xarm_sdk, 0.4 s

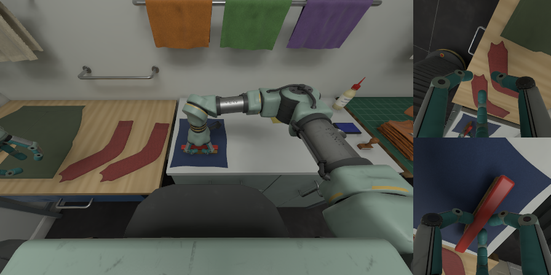R 440 31 449, 0 0 -100, -100 0 0, 25, tips 0 -24 133, 16 10 132, -16 10 132. L 301 547 601, 1 -1 -100, 53 84 0, 39, tips 0 27 147, 24 -14 147, -24 -14 147. Base. Head 0 52. Camera 100 3 970, 62 0 -79, 0 -100 0
right.set_servo_cartesian([439.7, 31.1, 448.7, 180.0, 0.0, -90.2])
right.set_gripper_position(151)
right.move_thumb(0.0, -24.4, 132.5)
right.move_index(15.7, 9.9, 132.1)
right.move_middle(-16.1, 9.8, 131.9)
left.set_servo_cartesian([301.0, 547.3, 601.3, -179.7, 0.5, 147.7])
left.set_gripper_position(236)
left.move_thumb(0.0, 27.4, 146.6)
left.move_index(24.3, -13.7, 146.6)
left.move_middle(-24.3, -13.8, 146.6)
base.move(0.0, 0.0, 0.0)
head.move(-0.1, 51.7)

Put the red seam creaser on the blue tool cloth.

right.set_servo_cartesian([438.8, 29.8, 441.5, 180.0, 0.0, -90.1])
right.set_gripper_position(63)
right.move_thumb(0.0, -20.9, 130.5)
right.move_index(14.5, 6.6, 130.7)
right.move_middle(-15.6, 6.3, 130.7)
left.set_servo_cartesian([301.0, 547.4, 601.2, -179.7, 0.5, 147.7])
left.set_gripper_position(237)
left.move_thumb(0.0, 27.7, 146.7)
left.move_index(24.7, -13.5, 146.7)
left.move_middle(-24.7, -13.6, 146.7)
base.move(-0.1, -0.1, 0.0)
